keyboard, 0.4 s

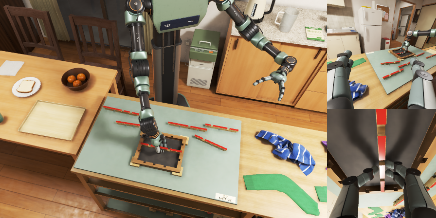R -5 1252 677, 29 96 -2, 20 -4 98, 15, tips 0 -16 145, 12 16 147, -12 16 147. L 561 1008 893, -66 11 -75, -75 -1 66, 126, tips 0 75 145, 12 -74 147, -12 -74 147. Base. Camera 1290, 0 80 61, 100 0 0

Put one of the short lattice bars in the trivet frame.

R> r13 z3 middle 0 -1 0
